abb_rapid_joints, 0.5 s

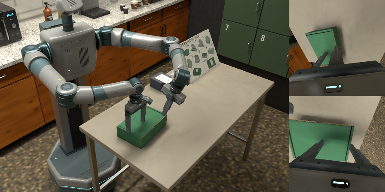R joints 86 3 -92 81 86 -88 -117, 608 87 92, 0 -2 -100, 25 -97 2, 111. L joints 91 37 -92 74 109 -91 -38, 671 237 147, -21 -22 -95, 94 24 -26, 0. Torso joints 722. Base. Camera 1619 -630 1155, -65 50 -57, 60 80 1
T_ROB_R: MoveAbsJ [86.3,3.3,-91.7,80.7,86.1,-88.4,-116.9], vmax, fine, tool0;
T_ROB_R: g_MoveTo 111.4;
T_ROB_L: MoveAbsJ [91.1,36.6,-92.3,73.7,108.7,-90.8,-37.6], vmax, fine, tool0;
T_ROB_L: g_MoveTo 0.0;
Set_torso [722.3];
Set_base [0.0,0.0,0.0];

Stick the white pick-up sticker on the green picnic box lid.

T_ROB_R: MoveAbsJ [89.4,4.0,-88.5,81.9,89.0,-91.5,-116.4], vmax, fine, tool0;
T_ROB_R: g_MoveTo 111.9;
T_ROB_L: MoveAbsJ [91.3,37.5,-91.9,74.2,108.8,-90.8,-37.9], vmax, fine, tool0;
Set_base [0.1,-0.1,0.0];
